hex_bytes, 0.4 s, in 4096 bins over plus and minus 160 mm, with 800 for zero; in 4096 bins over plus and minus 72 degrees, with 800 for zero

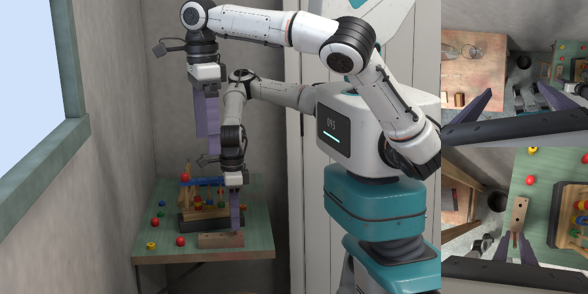R 2 685 1534, 0 100 0, -4 0 100, 24. L -46 335 1186, 0 100 0, -21 0 98, 128. Base. Camera 750, -2 28 96, 100 6 0

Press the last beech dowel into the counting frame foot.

7FF7FE805800800800F8B800800800800800800000800800800
